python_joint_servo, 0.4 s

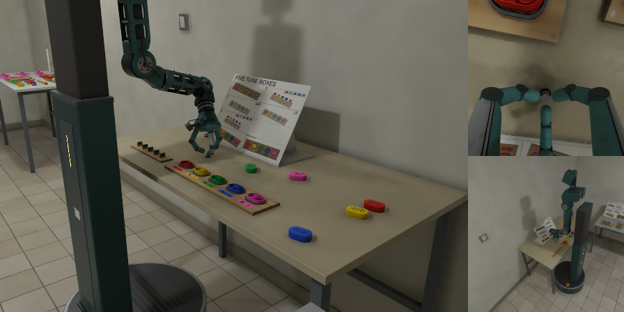R joints 0 -6 81 -37 -90 -65, 297 -68 14, 0 0 -100, 35 94 0, 22, tips 0 -20 137, 17 10 137, -17 10 137. Torso joints 837. Base. Camera -539 -1241 495, 60 73 -32, 77 -63 0
arm.servo_j([0.007, -0.109, 1.411, -0.648, -1.577, -1.136])
arm.gripper.move(0.022)
arm.move_thumb(0.000, -0.020, 0.137)
arm.move_index(0.017, 0.010, 0.137)
arm.move_middle(-0.017, 0.010, 0.137)
torso.move(0.837)
base.move(0.000, 0.000, 0.000)

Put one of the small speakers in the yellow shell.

arm.servo_j([0.007, -0.104, 1.388, -0.648, -1.561, -1.124])
arm.move_thumb(0.000, -0.019, 0.136)
arm.move_index(0.016, 0.010, 0.137)
arm.move_middle(-0.016, 0.010, 0.137)
